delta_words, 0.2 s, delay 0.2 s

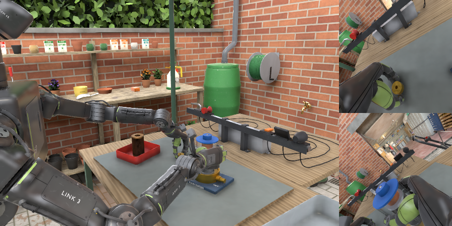R 132 397 930, -9 20 97, 100 1 9, 75, tips 15 1 124, 21 91 125, 4 92 126, -13 93 122, -28 91 109. L 39 509 1140, -1 100 0, -67 -1 -74, 34, tips 15 -20 124, 23 -69 125, 7 -69 126, -10 -40 66, -22 -39 60. Base. Camera 540, -1 26 97, 100 3 0

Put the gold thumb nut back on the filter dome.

R left 1 down 10 close 15t500534497i500483500m501491499r500495500l500499500 L right 1 down 1 close 6t500497500i500507500m500503499r500500500l500500500 B500500500
